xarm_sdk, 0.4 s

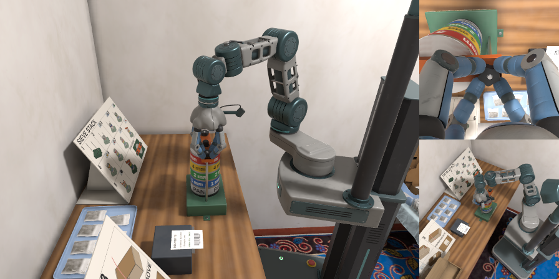R 417 162 1052, 0 0 -100, 52 85 0, 23, tips 0 -20 156, 21 0 157, 0 22 157, -22 0 157. Base. Camera 264 956 1529, 16 -87 -47, -98 -19 2
arm.set_servo_cartesian([416.6, 161.7, 1052.3, -180.0, -0.1, 148.6])
arm.set_gripper_position(120)
arm.move_thumb(0.0, -19.6, 156.4)
arm.move_index(21.5, 0.0, 156.5)
arm.move_middle(0.0, 22.0, 157.3)
arm.move_ring(-21.6, 0.0, 156.7)
base.move(0.0, 0.0, 0.0)

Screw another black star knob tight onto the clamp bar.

arm.set_servo_cartesian([417.6, 163.1, 1053.3, -179.8, 0.0, 94.7])
arm.set_gripper_position(43)
arm.move_thumb(0.0, 4.5, 142.8)
arm.move_index(-14.5, 1.0, 132.5)
arm.move_middle(0.0, -17.0, 130.3)
arm.move_ring(14.4, 1.0, 131.7)
base.move(0.2, 0.0, 0.0)
